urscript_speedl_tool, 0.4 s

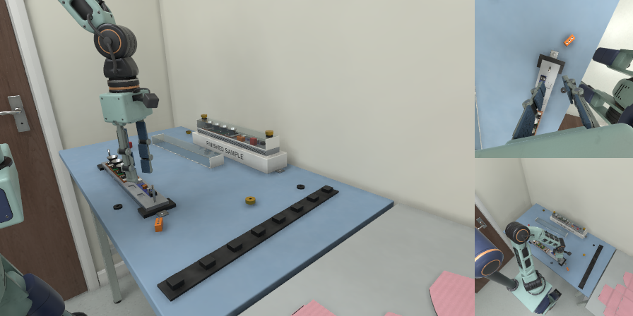R -245 248 633, 0 100 1, -33 1 -94, 44. Base. Camera 355, -2 34 94, 100 4 0

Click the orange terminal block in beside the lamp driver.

speedl(in_tool([0.166, 0.138, 0.045, 0.00, 0.00, -0.95]), a=5)
rq_move(174)
set_base([0.000, 0.001, 0.000])
